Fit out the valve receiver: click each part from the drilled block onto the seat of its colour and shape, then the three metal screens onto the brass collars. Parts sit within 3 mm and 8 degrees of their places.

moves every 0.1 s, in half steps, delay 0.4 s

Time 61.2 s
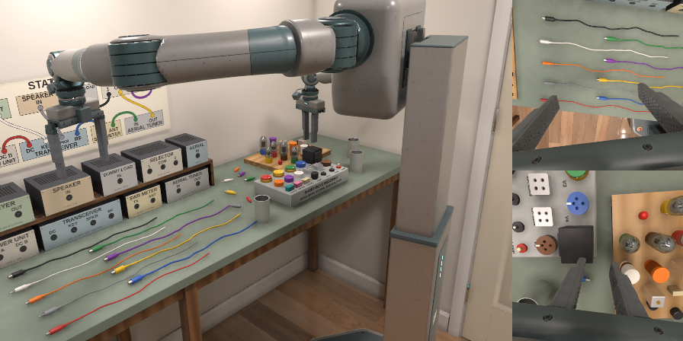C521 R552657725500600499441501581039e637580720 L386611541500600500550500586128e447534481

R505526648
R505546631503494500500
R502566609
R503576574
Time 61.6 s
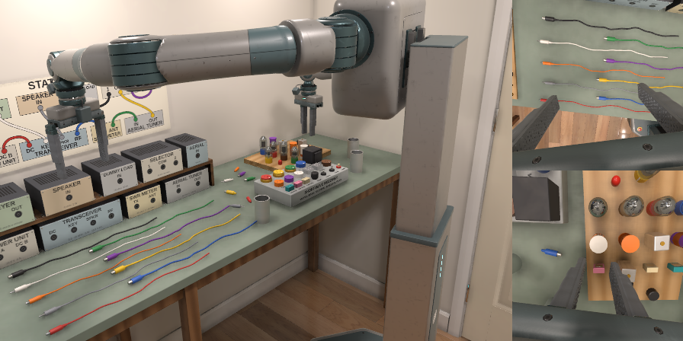C521 R552658749500600499438501578039e633578722 L386611541500600500550500586128e447534481

R502576541
R503558517
hold
hold
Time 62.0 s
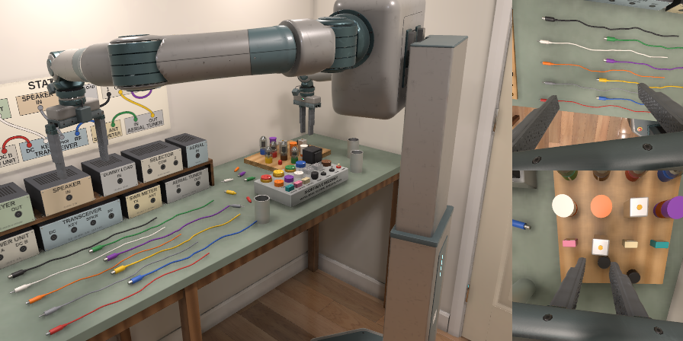C521 R553667771500600499435501576039e621583722 L386611541500600500550500586128e447534481

R501504499
hold
hold
hold
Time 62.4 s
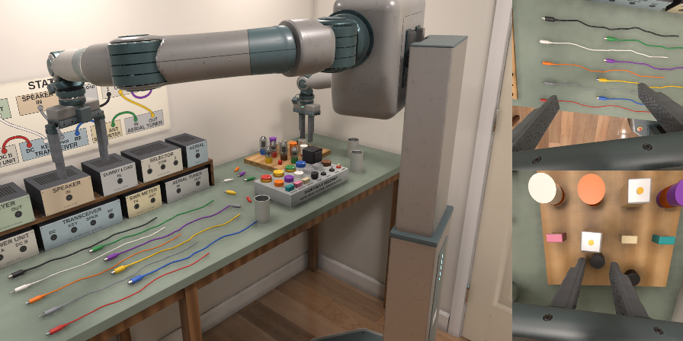C521 R553674773500600500435500576039e617586721 L386611541500600500550500586128e447534481

hold
hold
R501496496
hold
hold
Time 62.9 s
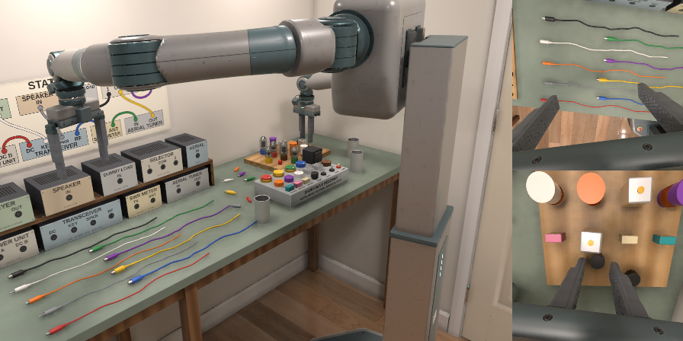C521 R553674773500600500435500576039e617586721 L386611541500600500550500586128e447534481

hold
R501516499
R501536499
R501550499
R501550499
R503534497
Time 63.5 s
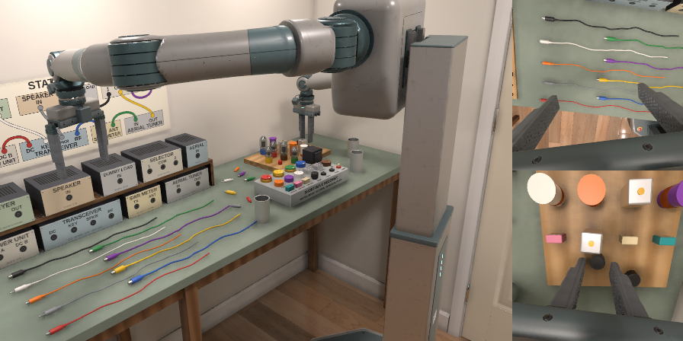C521 R553674773500600500435500576039e618586721 L386611541500600500550500586128e447534481

R503518497
hold
hold
hold
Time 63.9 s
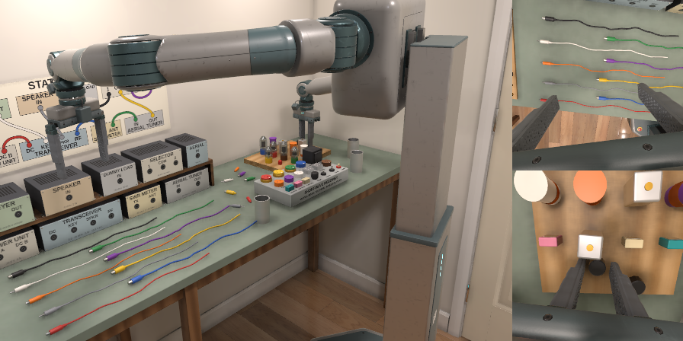C521 R553682773500600500435500576039e615589719 L386611541500600500550500586128e447534481

hold
R501498499500500500461
hold
hold
hold
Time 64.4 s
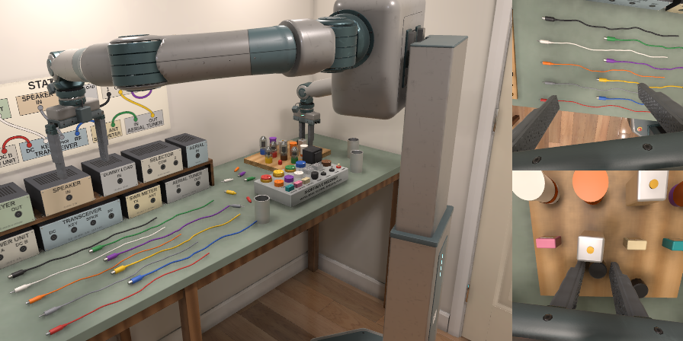C521 R553683773500600500435500576039e614590719 L386611541500600500550500586128e447534481

R501488499
R501470499
R501442499
R501414496
R503396480
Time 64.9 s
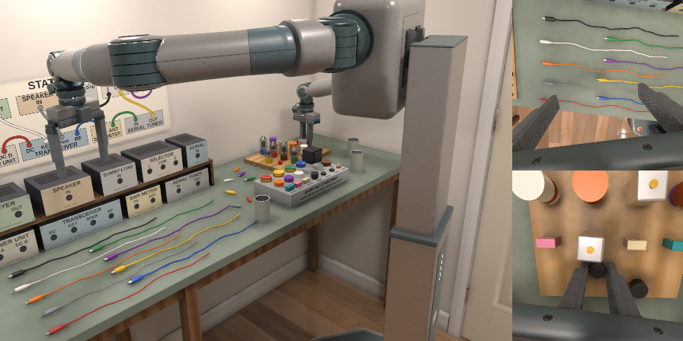C521 R553683773500600500435500576026e614590719 L386611541500600500550500586128e447534481

R504392450
R508404415
R511422387
R513444364
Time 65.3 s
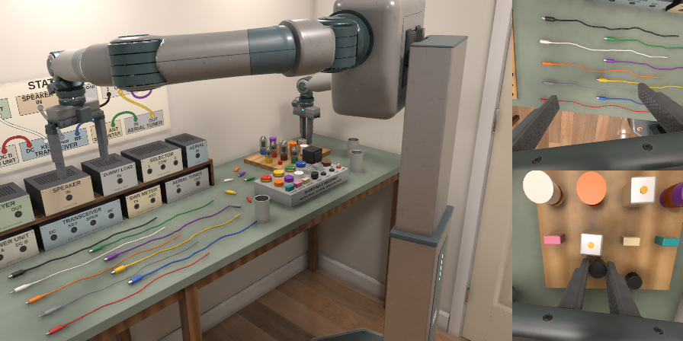C521 R553672773500600501435500576026e619585721 L386611541500600500550500586128e447534481

R513460353
R513476347
R515484346
R513492344
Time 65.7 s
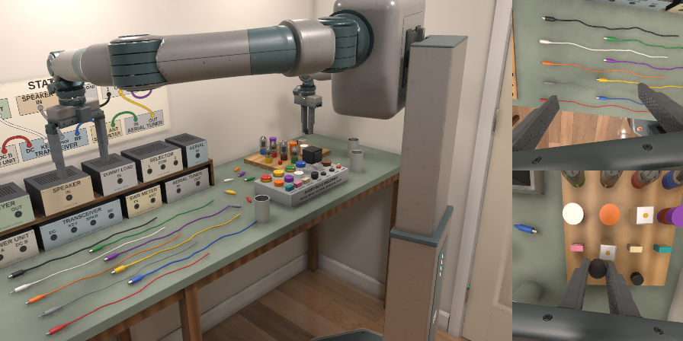C521 R554659758500600501435499576026e631578722 L386611541500600500550500586128e447534481

R513494344
R513496344
R513496344
R513496344e503540480
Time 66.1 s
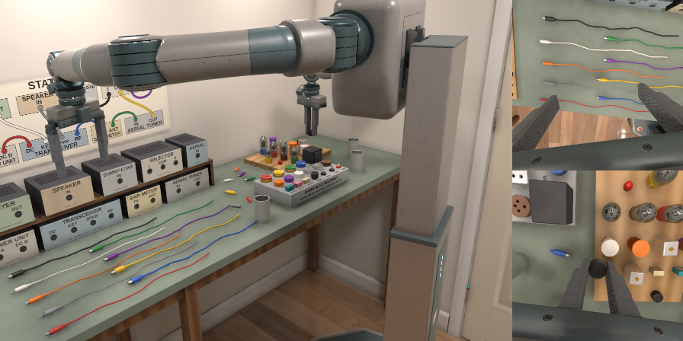C521 R556656735500600501435499576026e639575721 L386611541500600500550500586128e447534481

R513498347
R513502347
R515510349
R513524356
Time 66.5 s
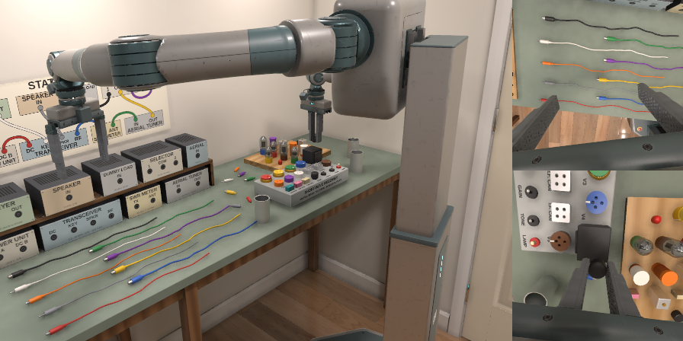C521 R557656714500600501435499576026e641575720 L386611541500600500550500586128e447534481

R512538371
R508550398
R507556431
R505548460
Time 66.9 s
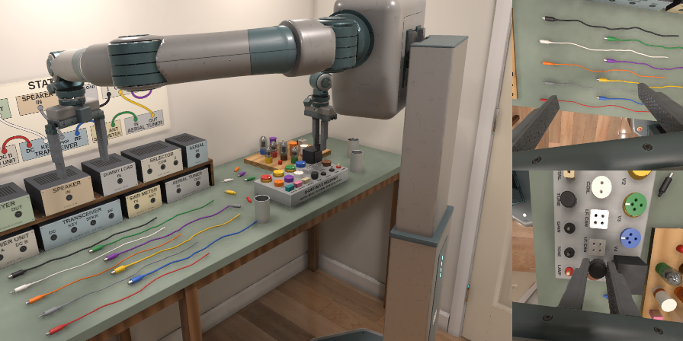C521 R559657688500600501435499576026e640587714 L386611541500600500550500586128e447534481

R504532482
hold
hold
hold
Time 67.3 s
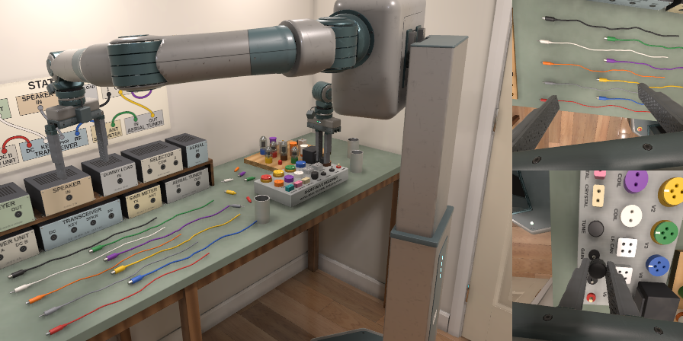C521 R560665675500600500435500576026e638597708 L386611541500600500550500586128e447534481

hold
hold
hold
hold
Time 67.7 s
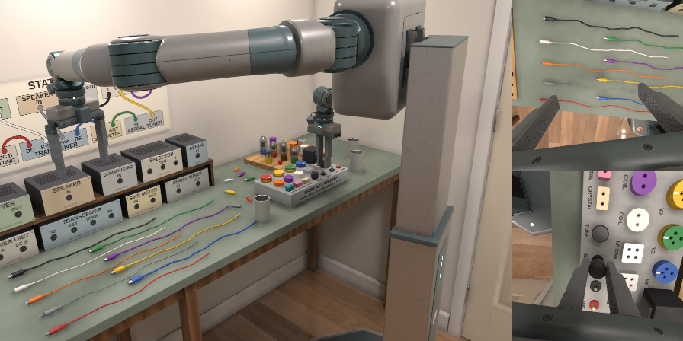C521 R560667674500600500435500576026e639598707 L386611541500600500550500586128e446534481

R501500501
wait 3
R503506500
R503514500
R503520497
R501522499
R501522499
R501522499
R504524499
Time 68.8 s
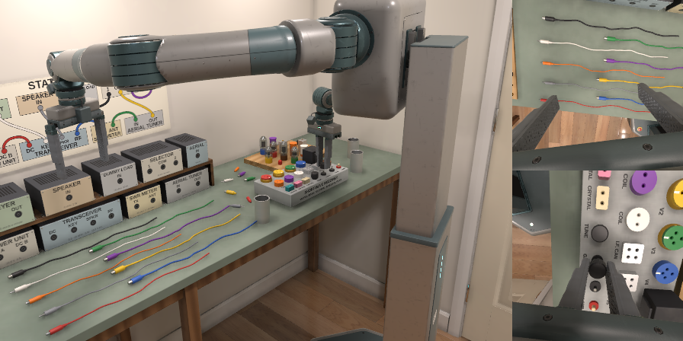C521 R560669674500600500435500576026e639598707 L386611541500600500550500586128e447534481

R503528500
R503524500
R503524500
R503524500
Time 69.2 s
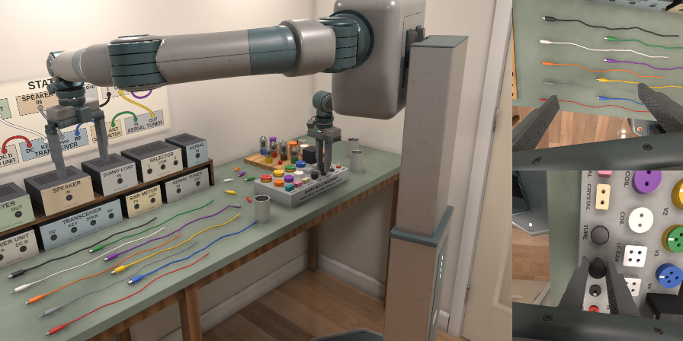C521 R560672674500600500435500576026e639600706 L386611541500600500550500586128e447534481

hold
hold
hold
hold
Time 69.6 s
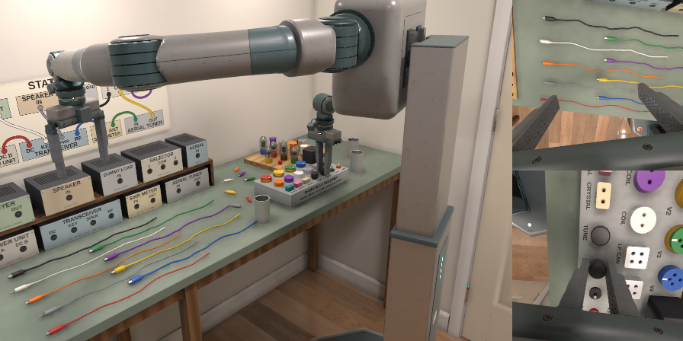C521 R560673674500600500435500576026e639600706 L386611541500600500550500586128e446534481

R503510500
R503498500
R503496500
hold
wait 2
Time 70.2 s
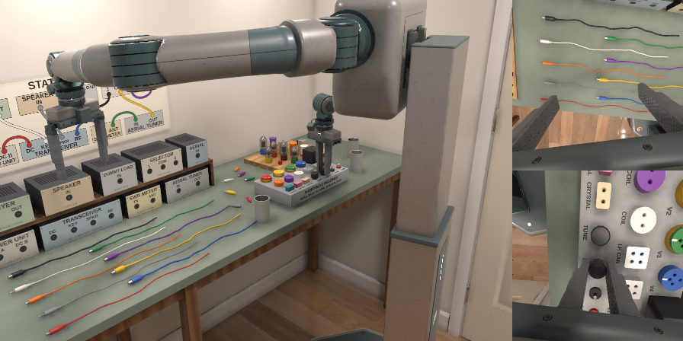C521 R560674674500600500435500576026e639600706 L386612541500600500550500586128e446535481

hold
hold
R503498500
hold
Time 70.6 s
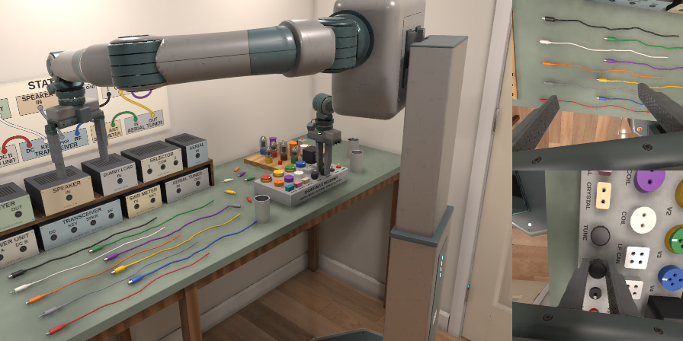C521 R560674674500600500435500576026e639600706 L386611541500600500550500586128e447534481

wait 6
R503498500500500500510
R503498500500500500509
hold
R500488500
R500468500
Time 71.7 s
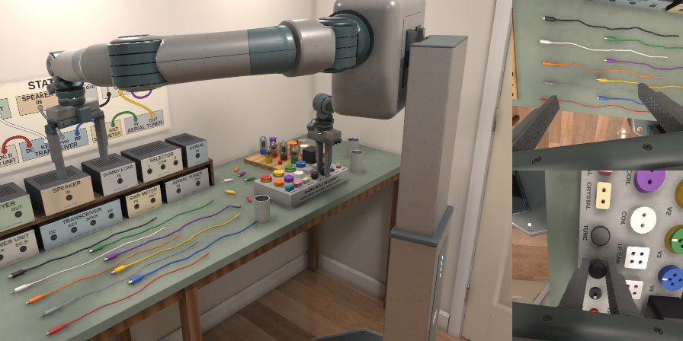C521 R560674674500600500435500576027e639600706 L386611541500600500550500586128e447534481

R499444513500502500500
R497424534500508500500
R493420564500516500500
R491426595501524501500
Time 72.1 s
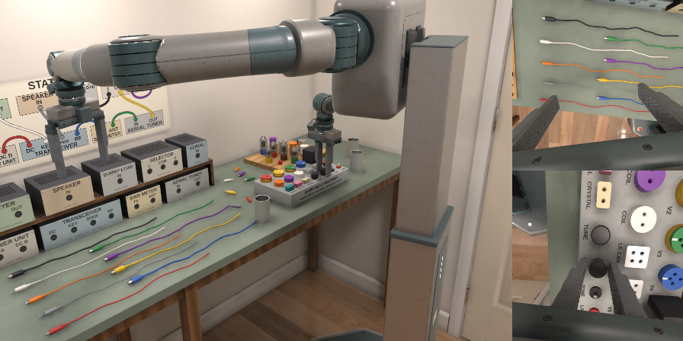C521 R560673674500600500435500576035e639599706 L386611541500600500550500586128e447534481

R489444619500532503500
R487458636501540504500
R485474640501546504500
R485484640501548504500
